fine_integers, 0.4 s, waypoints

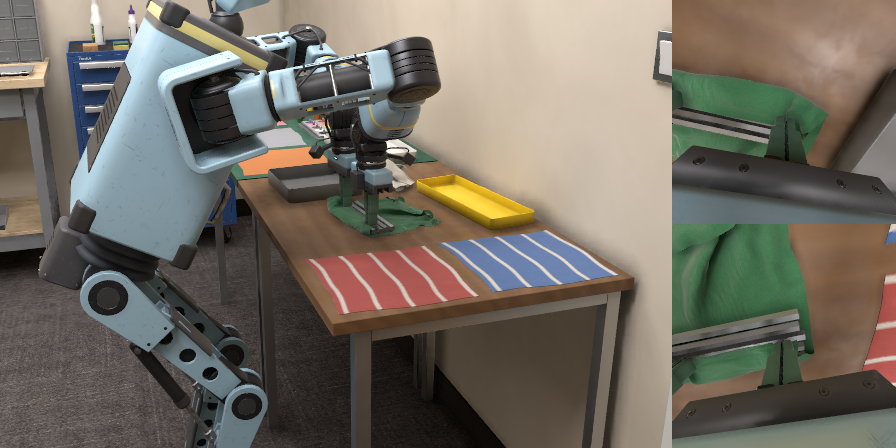R 409 -76 808, -1 -1 -100, 12 -99 1, 2. L 397 66 808, 0 -2 -100, -11 99 -2, 2. Base. Camera -146 -1612 1381, 28 90 -34, 95 -30 -1
40873,-7631,80835,31261,1813,-90,173,39654,6602,80844,1731,-31357,302,175,0,0,0

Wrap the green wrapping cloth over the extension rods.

40977,-7687,80686,31294,1806,-138,73,39844,6542,80744,1731,-31369,366,36,0,1,0
